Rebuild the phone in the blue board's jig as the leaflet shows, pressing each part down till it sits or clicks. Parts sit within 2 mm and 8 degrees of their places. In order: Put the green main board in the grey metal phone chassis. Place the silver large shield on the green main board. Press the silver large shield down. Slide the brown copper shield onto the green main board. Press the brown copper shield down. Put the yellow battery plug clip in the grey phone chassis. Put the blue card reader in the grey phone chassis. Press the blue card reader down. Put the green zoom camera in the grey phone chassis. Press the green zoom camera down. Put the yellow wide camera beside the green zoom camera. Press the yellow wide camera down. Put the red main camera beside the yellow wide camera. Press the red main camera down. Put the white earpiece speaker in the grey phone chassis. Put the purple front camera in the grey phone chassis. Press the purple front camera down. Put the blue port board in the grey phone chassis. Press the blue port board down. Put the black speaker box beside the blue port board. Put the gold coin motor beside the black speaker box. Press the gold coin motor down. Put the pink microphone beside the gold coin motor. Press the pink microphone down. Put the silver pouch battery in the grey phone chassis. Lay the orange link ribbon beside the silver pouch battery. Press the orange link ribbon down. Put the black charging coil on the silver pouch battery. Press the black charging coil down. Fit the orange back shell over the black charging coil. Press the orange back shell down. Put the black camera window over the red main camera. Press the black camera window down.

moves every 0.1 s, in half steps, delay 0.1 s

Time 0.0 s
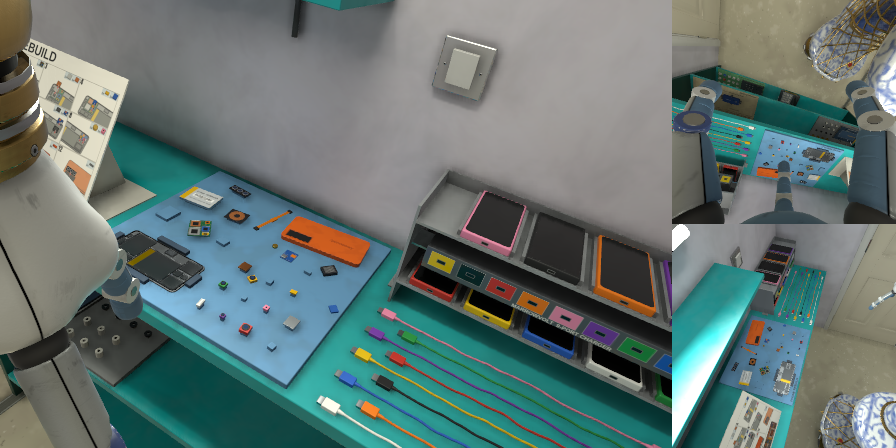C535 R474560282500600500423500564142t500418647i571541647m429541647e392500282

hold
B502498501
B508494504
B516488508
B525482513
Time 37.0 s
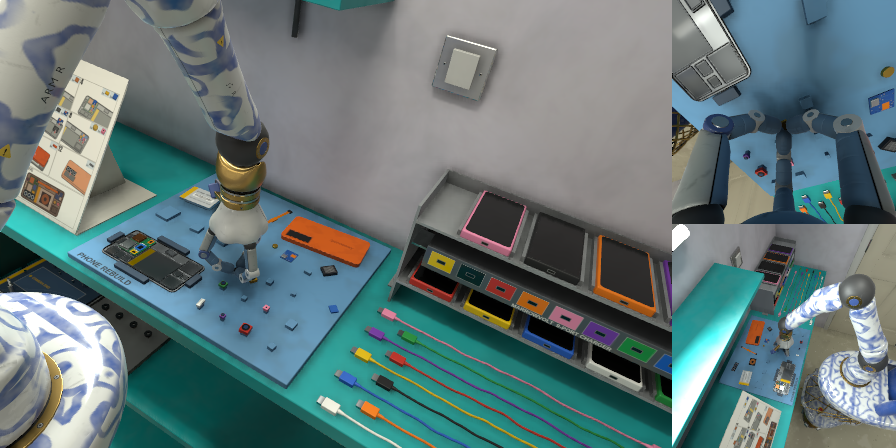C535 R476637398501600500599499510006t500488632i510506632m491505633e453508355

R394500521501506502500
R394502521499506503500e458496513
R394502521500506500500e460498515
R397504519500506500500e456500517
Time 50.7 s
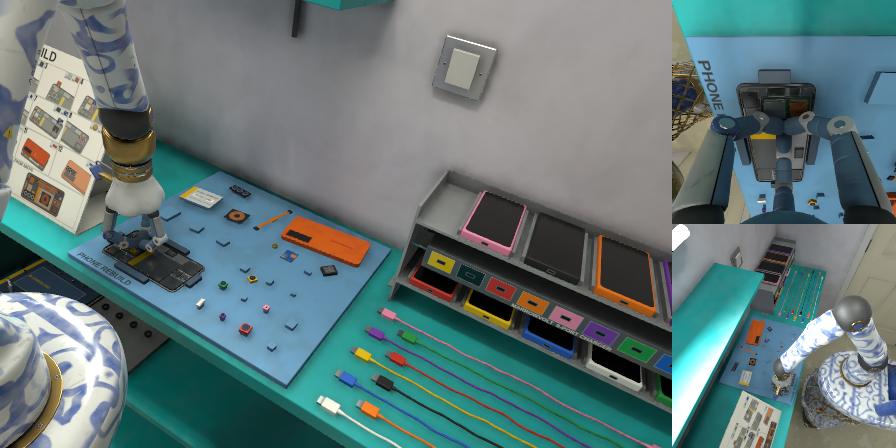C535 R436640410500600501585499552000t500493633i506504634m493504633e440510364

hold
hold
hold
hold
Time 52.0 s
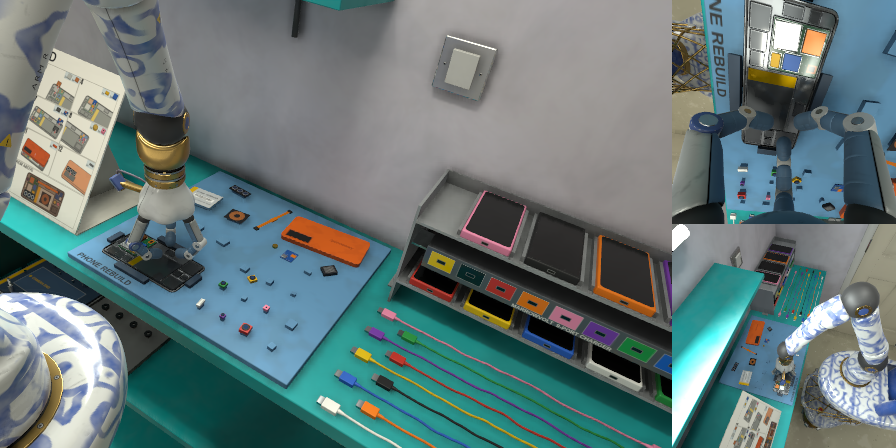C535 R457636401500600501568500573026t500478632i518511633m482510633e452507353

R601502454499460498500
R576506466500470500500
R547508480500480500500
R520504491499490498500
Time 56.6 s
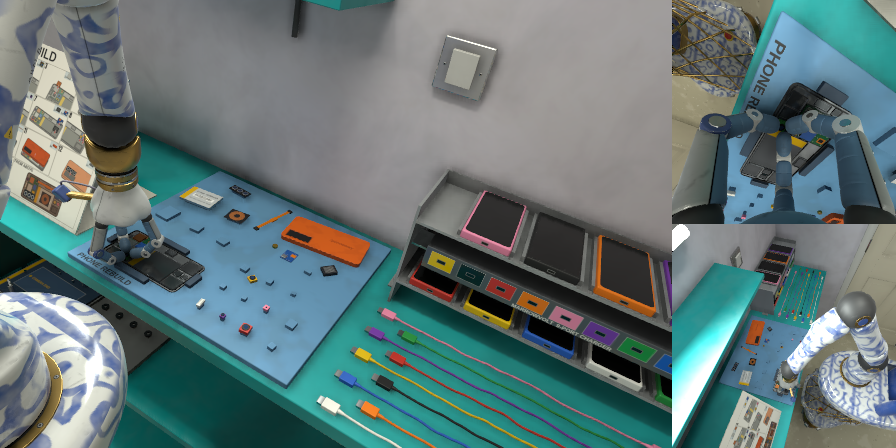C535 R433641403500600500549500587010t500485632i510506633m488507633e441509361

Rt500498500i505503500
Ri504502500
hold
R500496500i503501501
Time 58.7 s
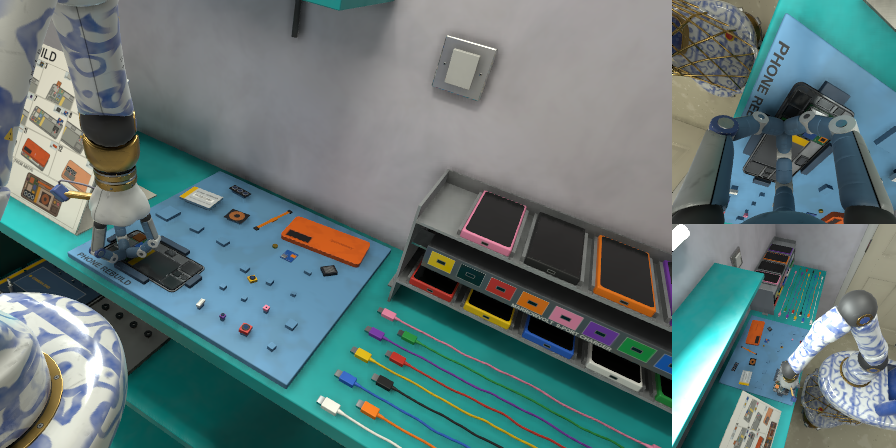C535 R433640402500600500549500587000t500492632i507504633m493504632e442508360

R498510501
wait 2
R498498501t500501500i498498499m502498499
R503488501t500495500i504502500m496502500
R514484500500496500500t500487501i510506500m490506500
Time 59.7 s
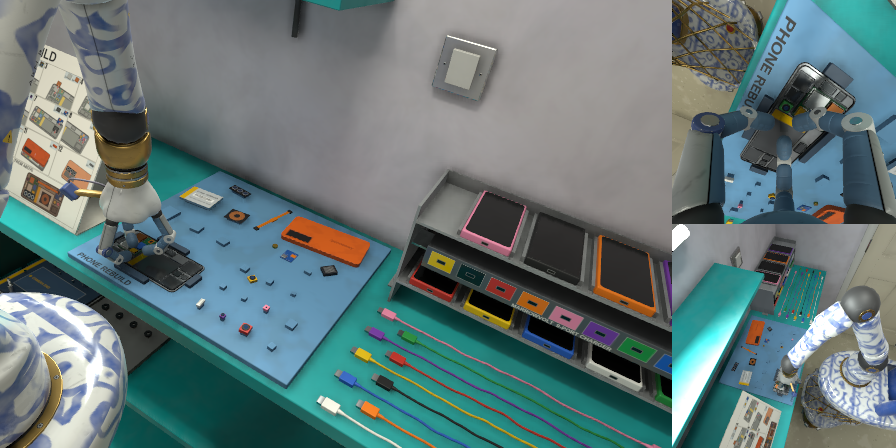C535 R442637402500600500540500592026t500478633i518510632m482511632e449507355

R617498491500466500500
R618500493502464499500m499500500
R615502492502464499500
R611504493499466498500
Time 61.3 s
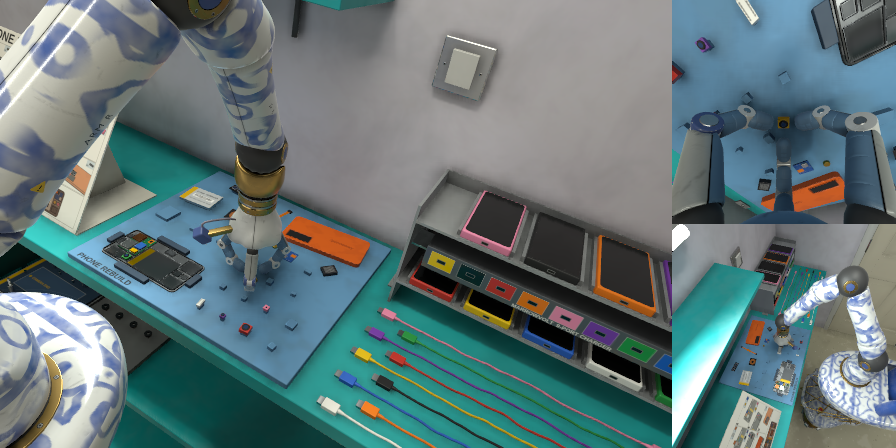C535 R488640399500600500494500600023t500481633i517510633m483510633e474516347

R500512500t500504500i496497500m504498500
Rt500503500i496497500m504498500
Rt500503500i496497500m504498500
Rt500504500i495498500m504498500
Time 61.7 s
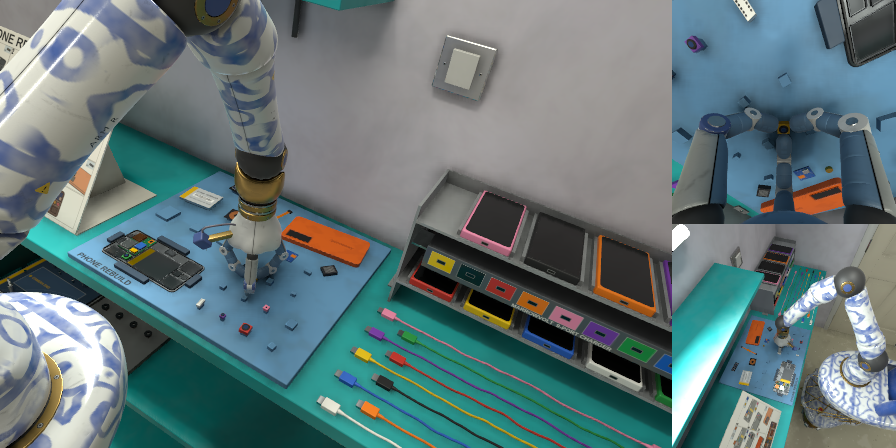C535 R488642399500600500494500600014t500485633i513507633m487508633e474516348

Rt500504500i495498500m504497500
Rt500500499i498499499m501499499
R500500500t500501498i497498497m503498497
R500492500
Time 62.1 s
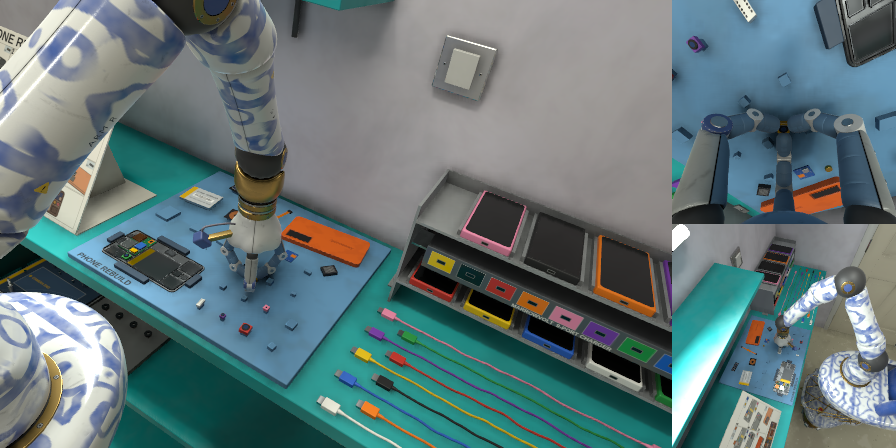C535 R488642399500600500494500600011t500485633i511506633m488507633e474516348

R497484499
R486482500500498500500
R472486502500494500500
R444490506500486500500
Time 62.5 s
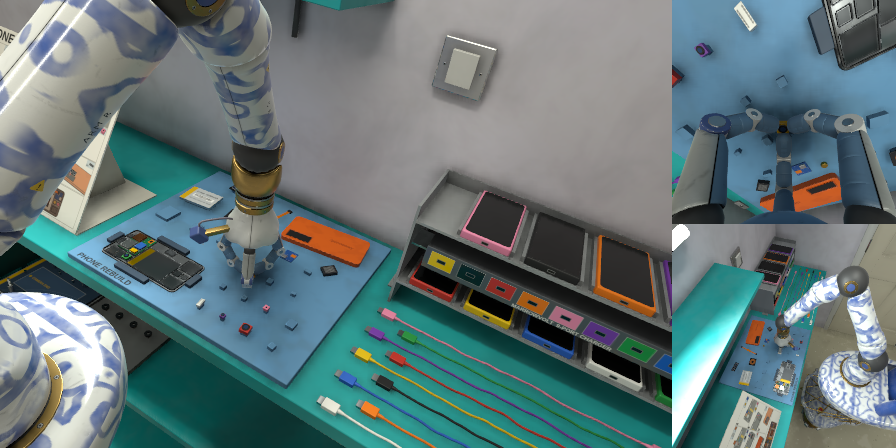C535 R485639399500600500492500600011t500485633i511506633m488507632e472514347

R418490507500480500500
R404492507500476500500
R401494506500476500500
R397496509498476501500
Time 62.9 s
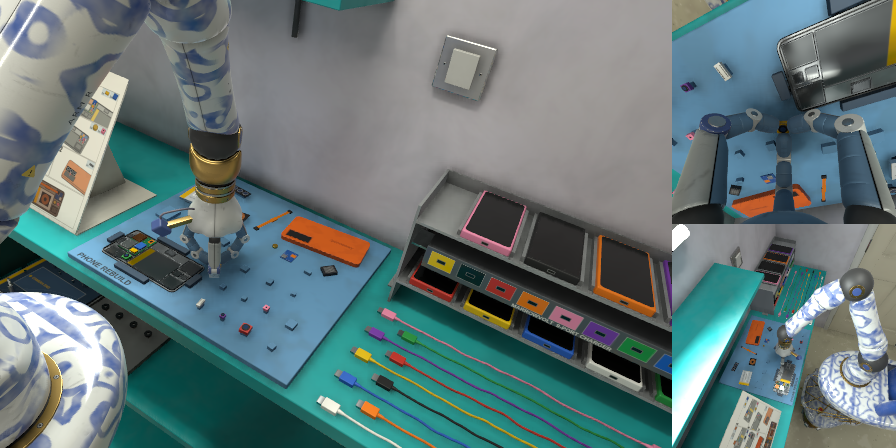C535 R466637401501600501477499597011t500485633i511506633m488507632e463510350

R397498509498476501500
R400498509500476500500
R399500508501476502500
R400502509499476503500
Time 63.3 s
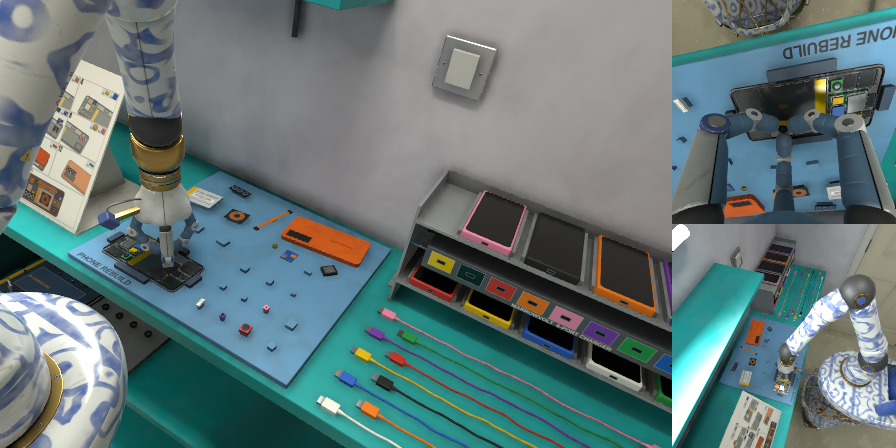C535 R445637403501600501460500592011t500485633i511506633m488507632e454509354

R408504506498478501500e475506527
R431506505500484500500
R456506503501490502500
R479504502
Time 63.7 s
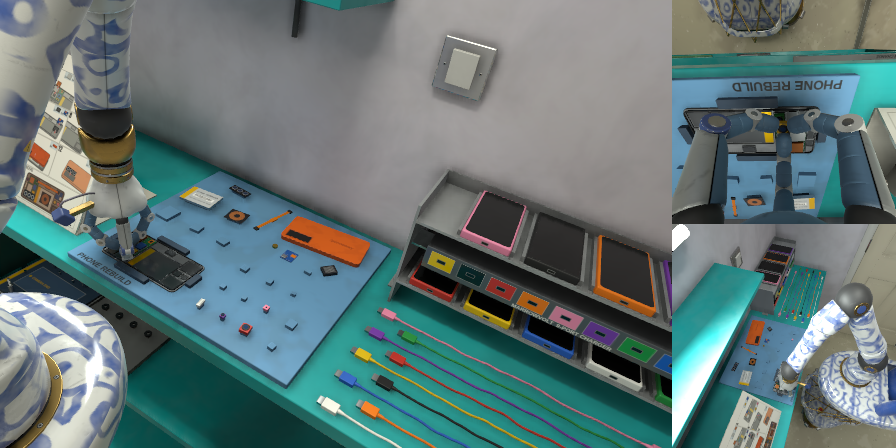C535 R430638404501600500449500586011t500485633i511506633m488507632e449510359

Ri499498499m502499499
hold
hold
R500506500500502500500
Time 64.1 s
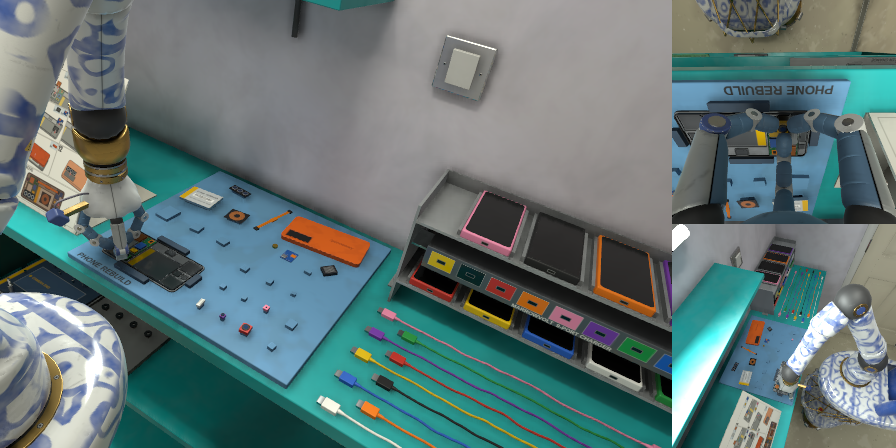C535 R429638404500600500449500586012t500485633i511506633m488507632e449510360

R498512501
R498512501500502500500
R501508502
hold
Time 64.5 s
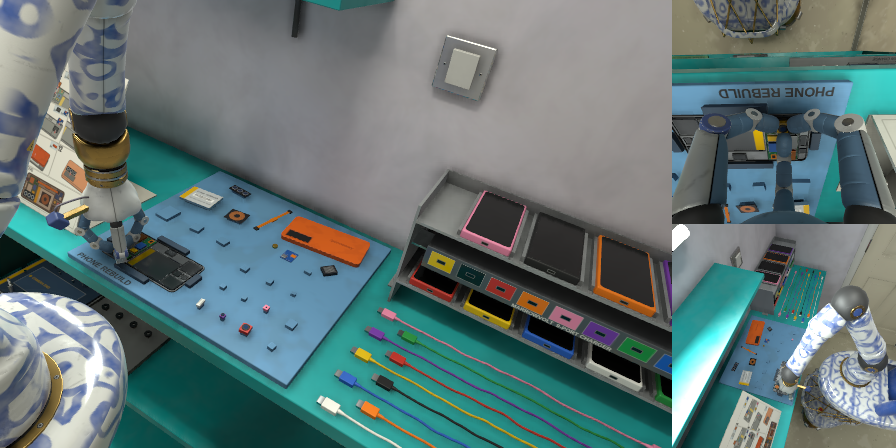C535 R429640404500600500450500587012t500485633i512506633m488507632e449511361

R500502500
hold
hold
Rm501499499
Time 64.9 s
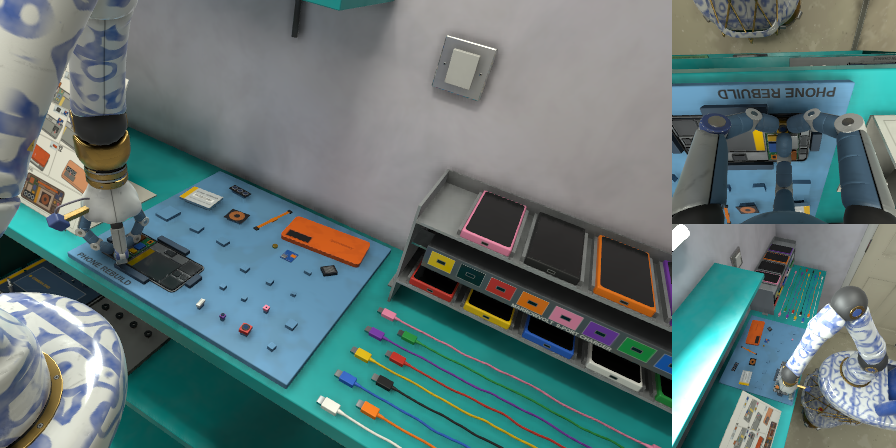C535 R429641404500600500450500587012t500485633i512506633m488507632e449511362

Rt500501500i500499500m500499500
Rt500499500i501500500m499500500
Rt500498500i501501500m499501500
Rt500497500i502502500m498502500
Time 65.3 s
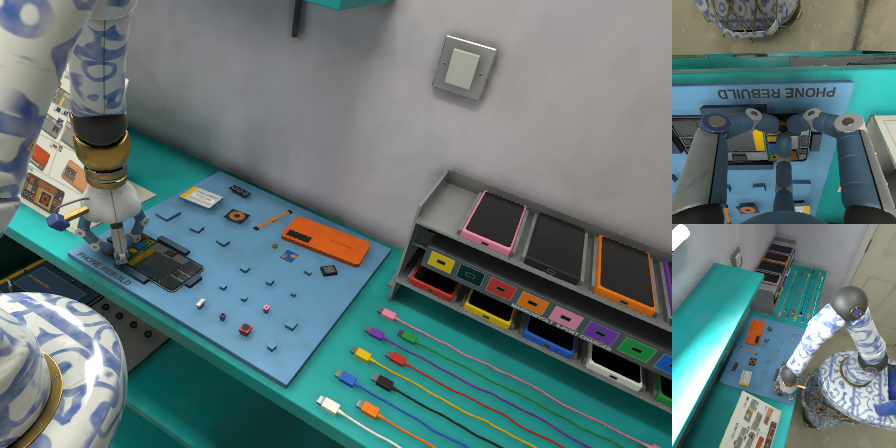C535 R429641404500600500450500587012t500484633i512506633m488507632e449511362

Rt500498500
R500498500
R500492500m498501501
R500486500i502501500
Ri501501500
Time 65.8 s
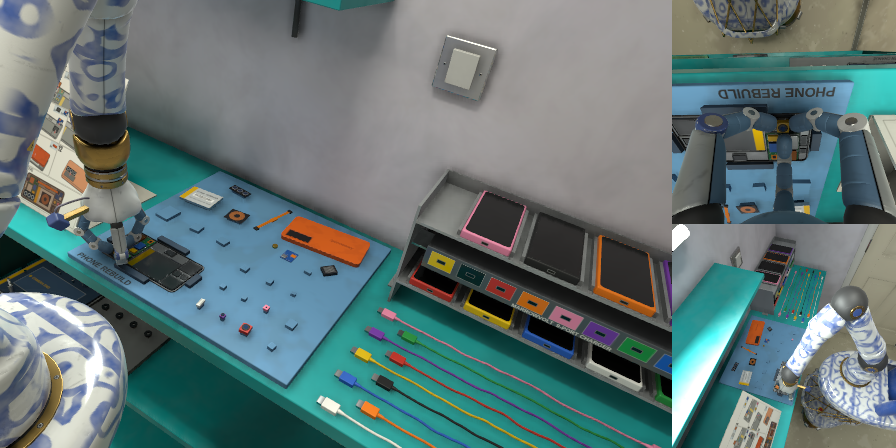C535 R429640404500600500450500587017t500482633i514507633m486509632e449510361

hold
hold
R503500501t500505500i495498500m504497500
hold
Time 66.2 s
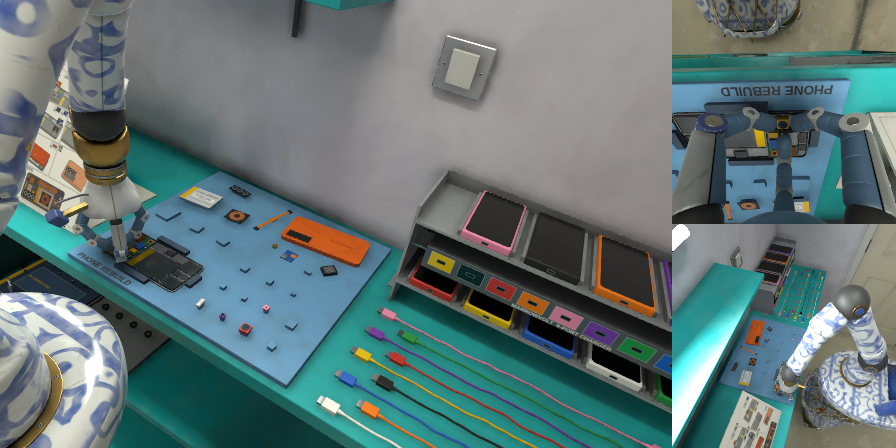C535 R429639404500600500450500587017t500483633i514508633m486509633e449510360

R503500501t500505500m504497500
Rt500505500i495497500m505497500
Rt500504500i495497500m505498500
R500502500t500504500m505497500
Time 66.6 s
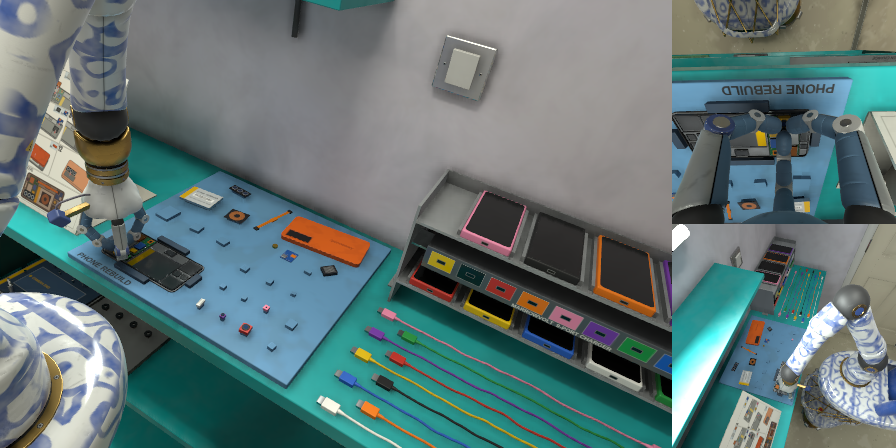C535 R429639404500600500450500587003t500490633i508505633m491505633e449510360

Rt500505500i495497500m505497500
R500504500t500505500
R500510500t500502498i496498497m504498497
R500514500t500503497i494497496m505497496
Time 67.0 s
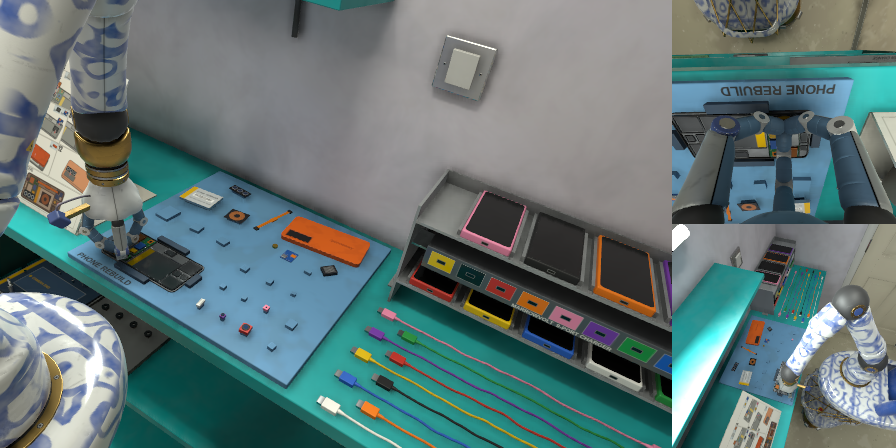C535 R429640404500600500450500587000t500493634i506504634m493504634e449511361

R500514500m506497496
Rt500504499
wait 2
R502498499t500501499i496498498m504499498
R503488498t500494500i503503499m497503499
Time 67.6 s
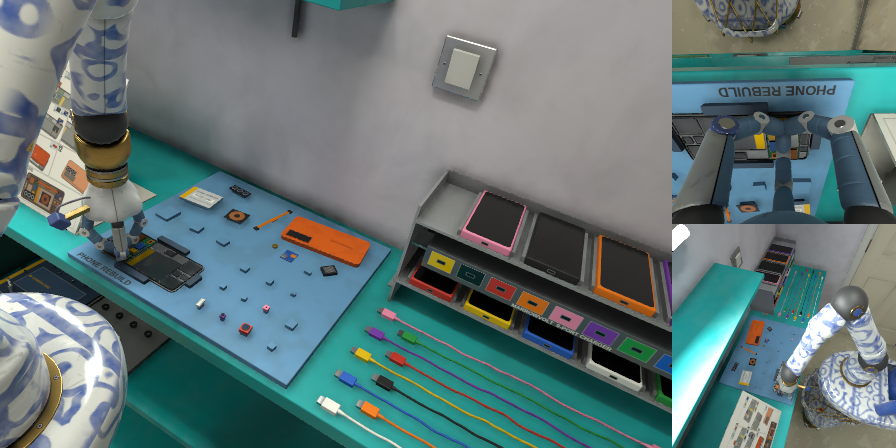C535 R429640404500600501450500587000t500493633i506503633m493503633e449511361

R514486493500502500500t500486501i511507499m489507499
R529486483500506500500t500485500i514508499m487508499
R560488467500512500500t500489500
R587490451500514500500
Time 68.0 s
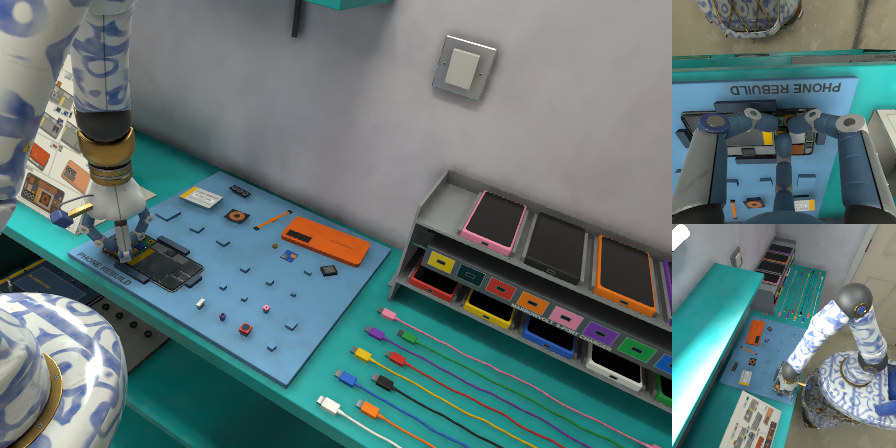C535 R433638402500600501452499588023t500479633i516510632m483510632e451508355

R602492441500516500500
R604494440497518499500
R604494440497520499500
R607496438499520498500
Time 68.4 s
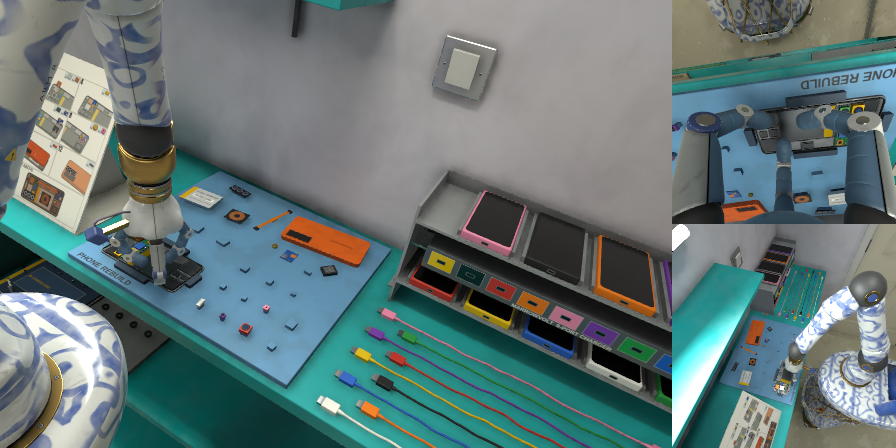C535 R455636390499600500464500593031t500476633i520512632m480512632e457505343

R607498438499518498500
R606500439499518498500e535502452
R604502443500518500500
R596502445500516500500
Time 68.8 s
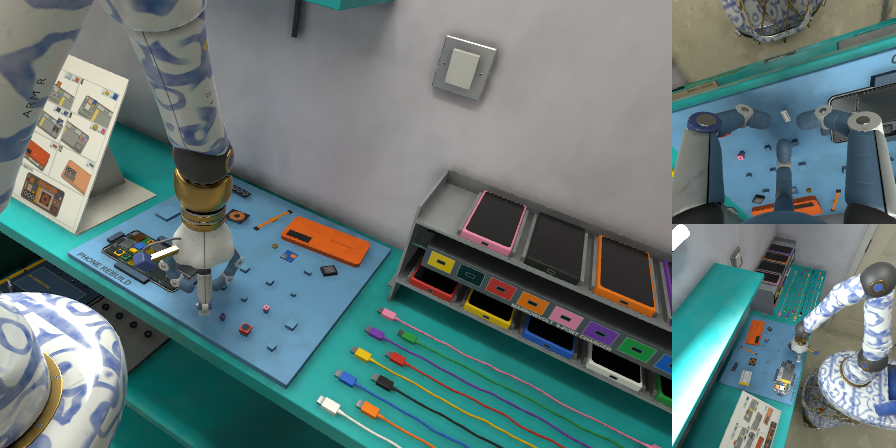C535 R477636377499600500477500597031t500476633i521512632m480512632e465505333

R571504459499512498500
R545506474498508497500
R521504488499504498500
hold
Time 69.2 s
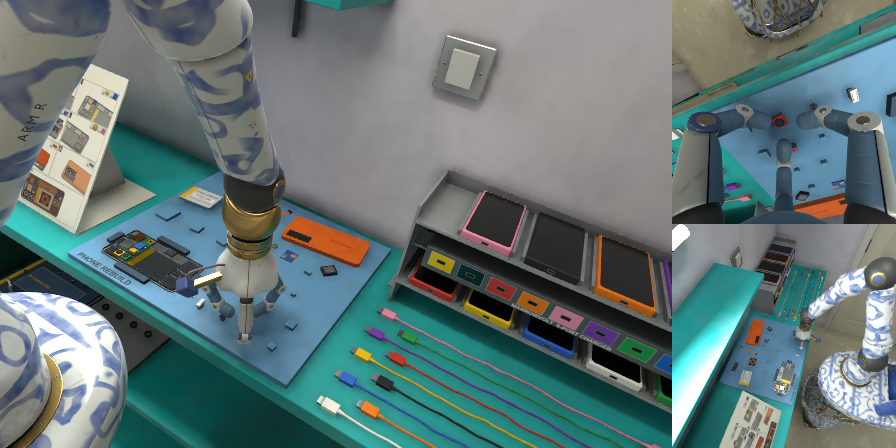C535 R491637369500600500484500599031t500476633i521512632m480512632e469506329

hold
hold
hold
R500508500t500504500i498499501m502499501
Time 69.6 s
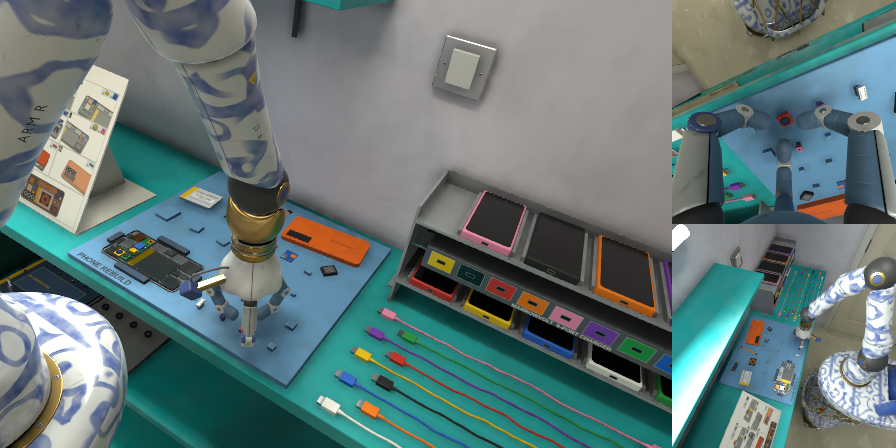C535 R491637368500600500485500599031t500476633i521512632m480512632e468506329

R500516500t500506500i496498501m504498501
R499516503t500506500i496498500m504498500
R500510500t500504500i495497500m505497500
R500504500t500503500i495497500m505497500
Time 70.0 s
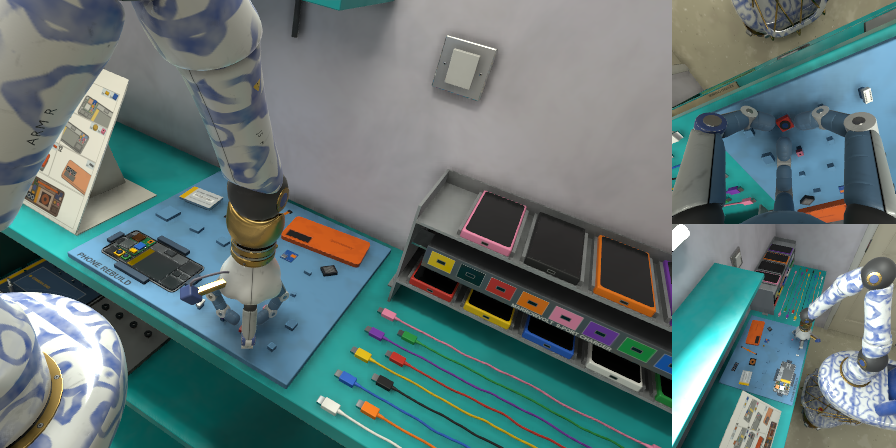C535 R491640369500600500485500599022t500482633i517510633m483510633e470508330

Rt500503500i495497500
Rt500504500i495497500m505497500
Rt500504500i495497500m505497500
Rt500500499i498499498m502498498
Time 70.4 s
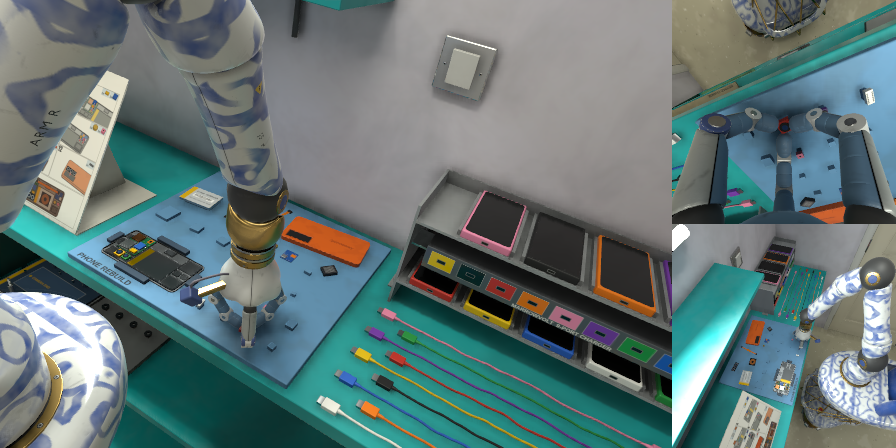C535 R491640369500600500485500599014t500485633i512507633m487508634e470508331

R500500500t500501497i497498497m503497496
R500494500i498499497
R498484501m503498497
R487482506t500502499
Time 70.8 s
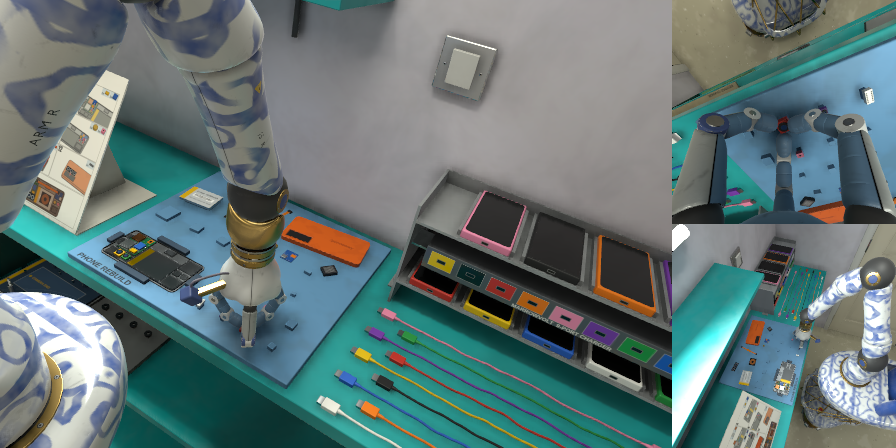C535 R491639369500600500484500599014t500483632i512507632m487507633e469507330

R473488513500502500500
R448492530500504500500
R424494544500504500500
R408496552500506500500
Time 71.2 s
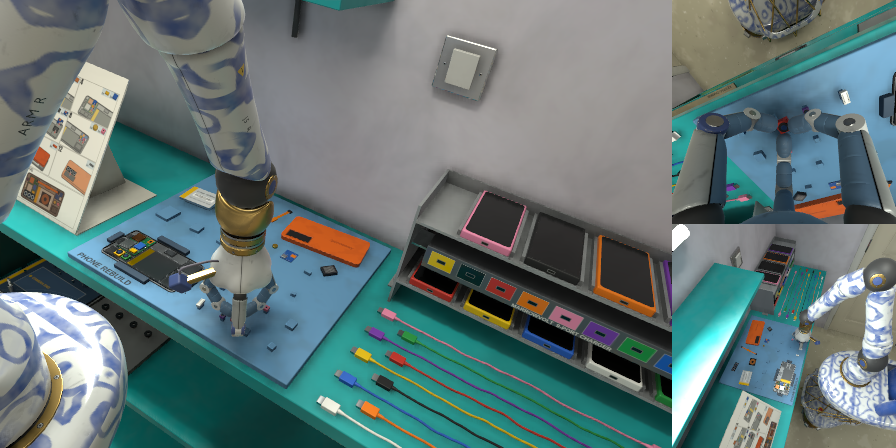C535 R483636373500600500486500599014t500483632i512507632m487508633e464505334

R406496554500506500500
R406498554501506502500
R406500554501506502500
R404500555i499499500m503497498
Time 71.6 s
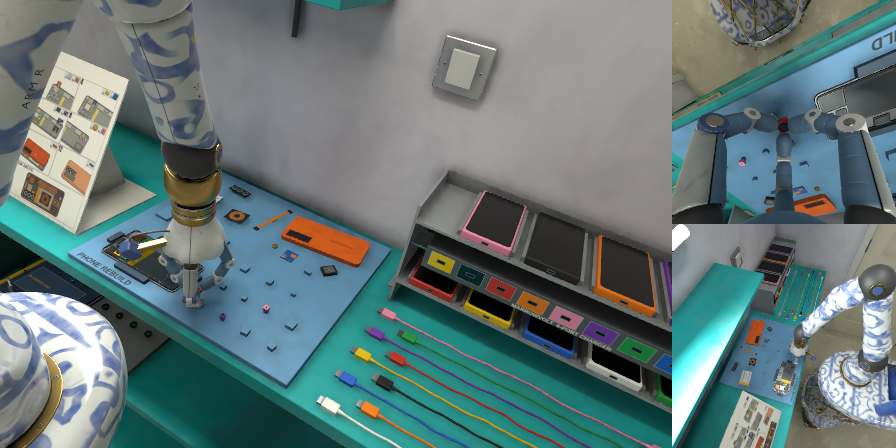C535 R463636385500600500491500600014t500483632i512507632m487507633e456504343

R406500554501504502500
R404502555501506502500e476512547
R406504554501506502500
R409506554501506502500
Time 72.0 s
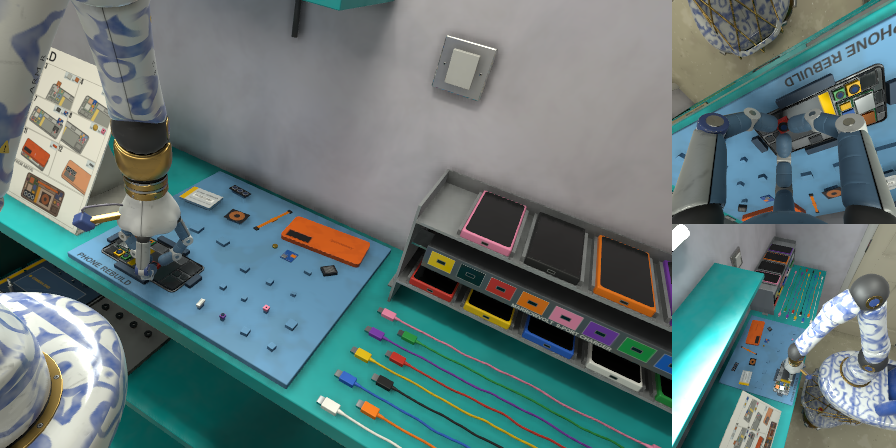C535 R443636396500600500495500600014t500483633i512507633m487507633e449506353

R414508548501506502500
R435508536
R461506521501502502500
R482504509
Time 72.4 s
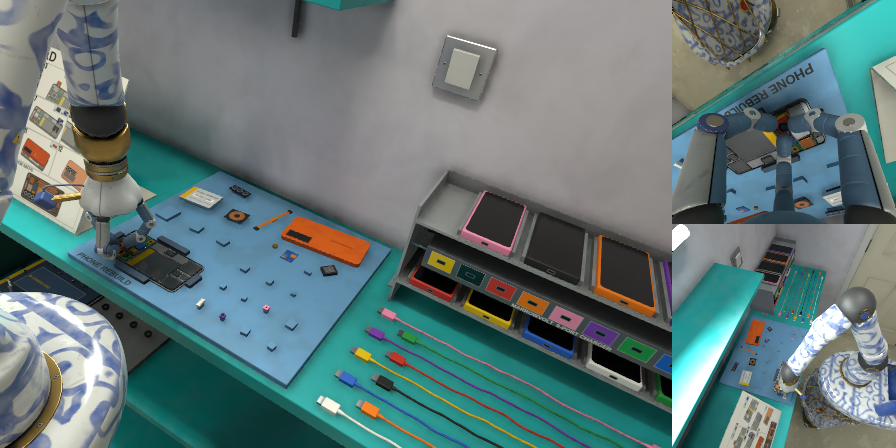C535 R427638405500600500498500600014t500483633i512506633m487507633e444509361

hold
hold
hold
hold
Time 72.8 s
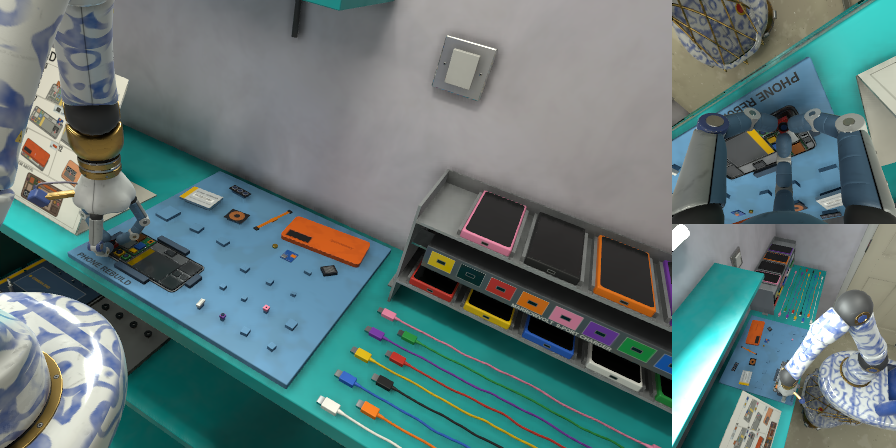C535 R426638406500600500498500600014t500483633i512506633m487507633e444509361

R499506503
R499510503
R499510503
R500508500
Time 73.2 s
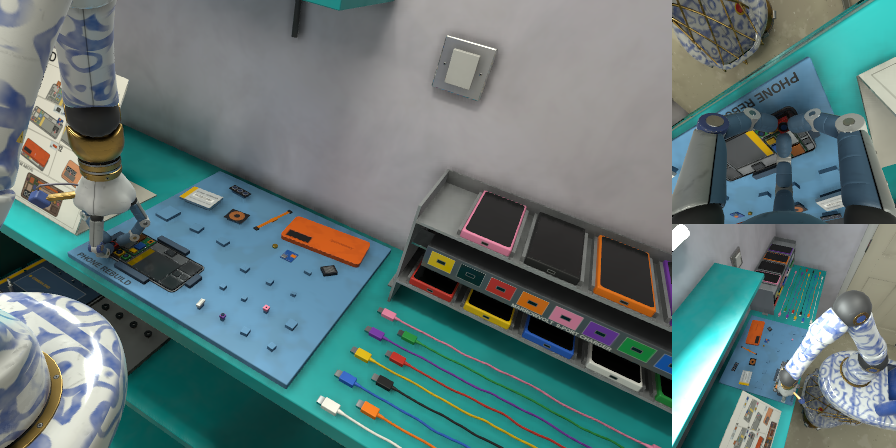C535 R426640407500600500498500600014t500483633i512506633m487507633e444510363

hold
hold
hold
Rt500501500m501498499
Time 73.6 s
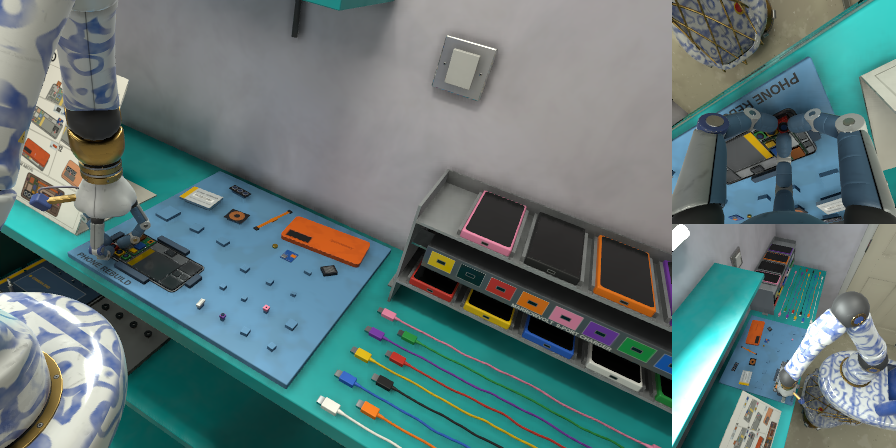C535 R426640407500600500498500600014t500483633i512506633m487507633e444510363

Rt500499500i499500500m501500500
R500500500i501501500m499501500
Rt500498500i502501500m498502500
Rt500497500i503502500m497502500
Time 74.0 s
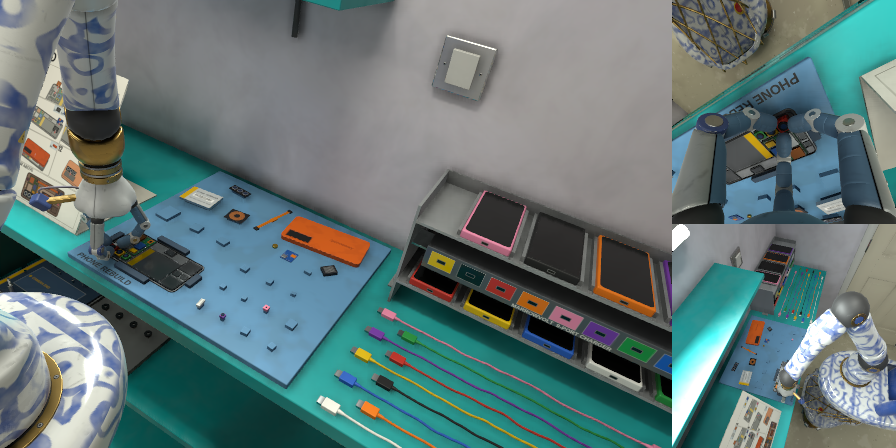C535 R426640407500600500498500600015t500482633i513507633m487508633e444510363

Ri505503500m496502500
hold
Rm498501500
hold
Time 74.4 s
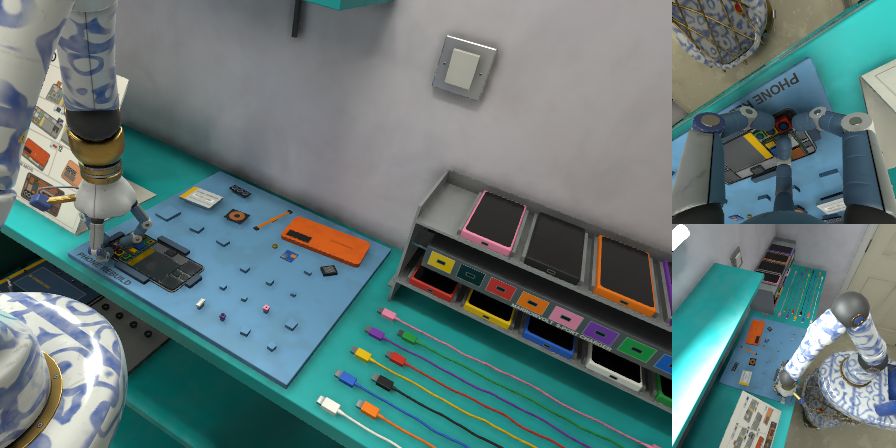C535 R426640407500600500498500600024t500480633i517510633m483510633e444510363

hold
R500496500
R500488500
R500488500
hold
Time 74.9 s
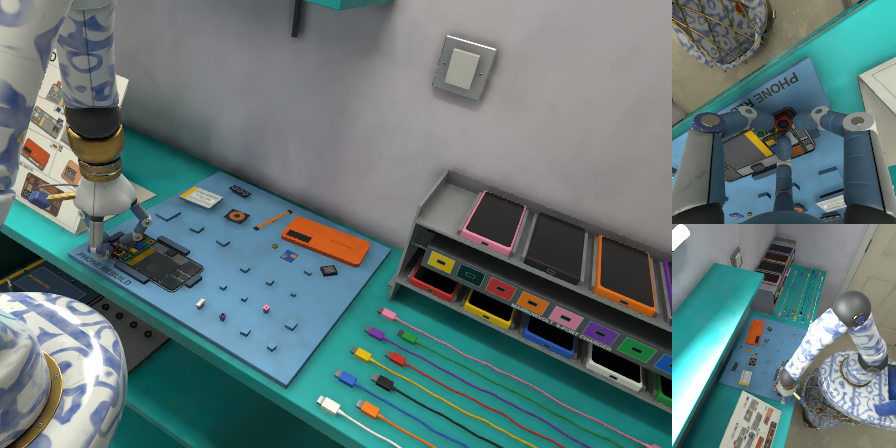C535 R425639406500600500498500600024t500480633i518510633m483510633e444510362

R500498500
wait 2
Rt500506500i495497500m505498500
R499502498
Rm505497500
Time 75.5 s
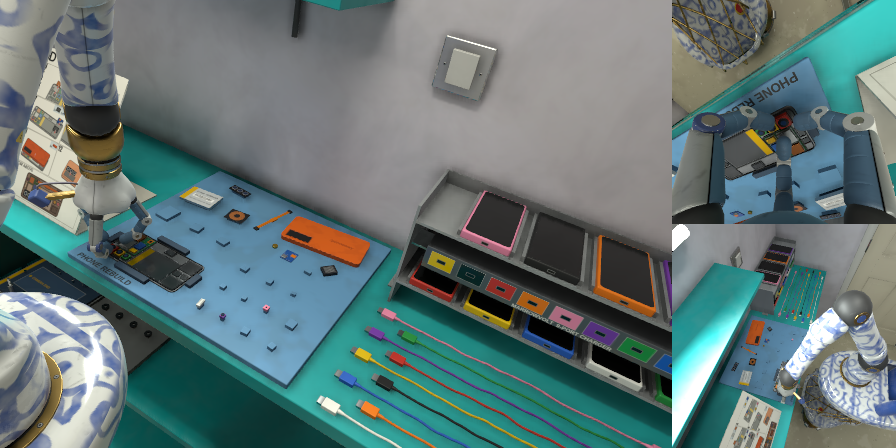C535 R425639406500600500498500600019t500483633i516509633m485509633e444510362

Rt500504500i495497500m505497500
Rt500504500i495497500m504497500
Rt500504500i495497500m505497500
Rt500505500i495497500m505497500
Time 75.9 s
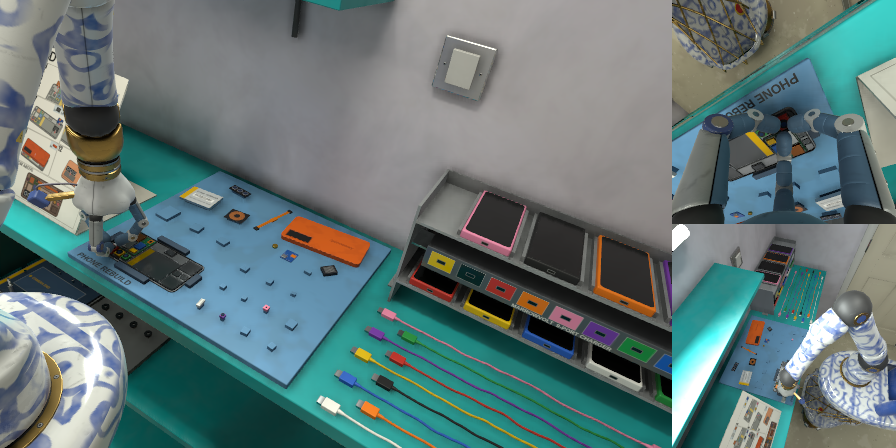C535 R425639406500600500498500600007t500488633i510506633m490506633e443510362

Rt500505500i495497500m505497500
R500502500t500505500i495498500m504497500
R500504500t500501499i497499498m502499498
R500510500t500503497i495497496m505497496
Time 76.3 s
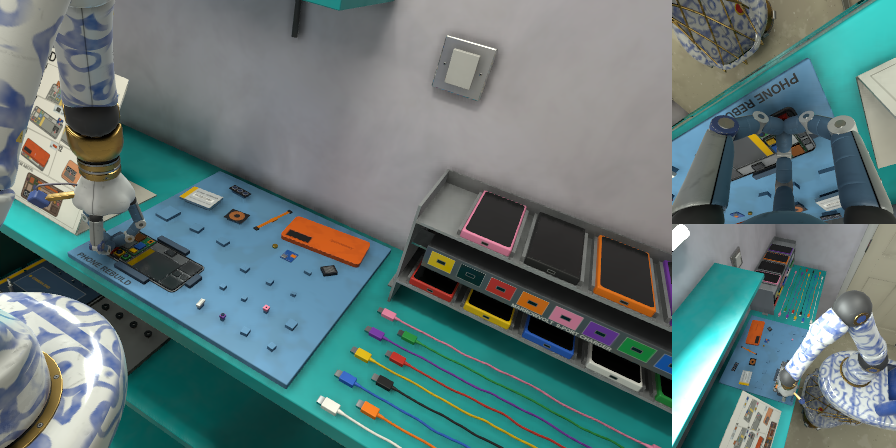C535 R425639406500600500498500600000t500492634i507504635m493504635e443510362

R500514500t500504497i495497496
Rt500504498
hold
hold
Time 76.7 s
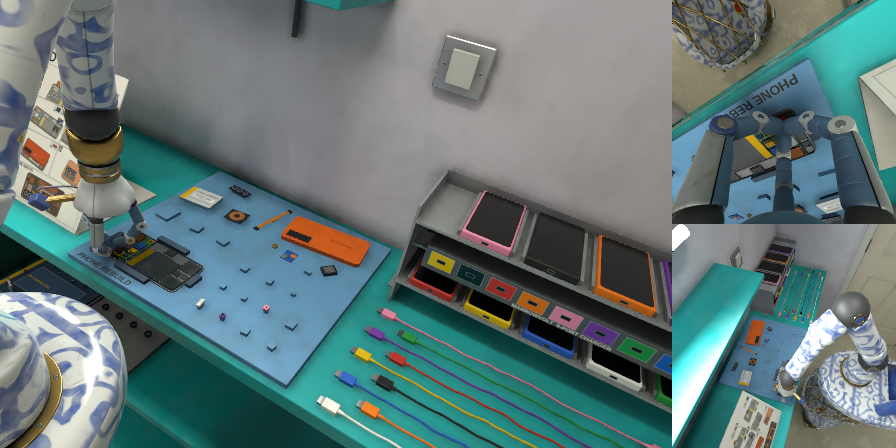C535 R425640407500600501498499600000t500492633i507503633m493504633e443510363

R501498497t500502499i496498498m504498498
R502488496t500496499i503502499m498502499
R513484491t500489499i509506499m491506499
R528486484499498498500t500487500i512507499m488507499
R555488470500496500500
